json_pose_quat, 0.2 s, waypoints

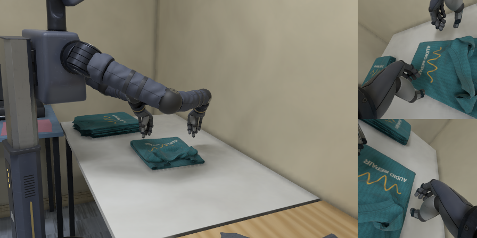R 603 -219 109, -2 -5 -100, 45 89 -5, 35, tips 15 22 124, 21 72 125, 4 72 125, -13 73 122, -27 74 109. L 400 -122 109, -5 -3 -100, -85 -53 6, 35, tips 15 -22 124, 21 -72 125, 4 -72 125, -13 -73 122, -28 -75 109. Base. Camera -418 -1366 603, 61 75 -27, 78 -62 5
{"right": {"position": [0.603, -0.219, 0.109], "rotation": [0.006, -0.229, -0.973, 0.026], "gripper": 0.035, "thumb": [0.015, 0.022, 0.124], "index": [0.021, 0.072, 0.125], "middle": [0.004, 0.072, 0.125], "ring": [-0.013, 0.073, 0.122], "little": [-0.027, 0.074, 0.109]}, "left": {"position": [0.400, -0.122, 0.109], "rotation": [0.026, 0.873, -0.486, -0.014], "gripper": 0.035, "thumb": [0.015, -0.022, 0.124], "index": [0.021, -0.072, 0.125], "middle": [0.004, -0.072, 0.125], "ring": [-0.013, -0.073, 0.122], "little": [-0.028, -0.075, 0.109]}, "base": [0.000, 0.000, 0.000]}

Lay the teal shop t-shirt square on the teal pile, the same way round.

{"right": {"position": [0.604, -0.217, 0.107], "rotation": [0.006, -0.233, -0.972, 0.030], "thumb": [0.015, 0.021, 0.124], "index": [0.021, 0.073, 0.125]}, "left": {"position": [0.403, -0.117, 0.108], "rotation": [0.027, 0.901, -0.432, -0.013], "thumb": [0.015, -0.021, 0.124], "index": [0.021, -0.071, 0.125]}}
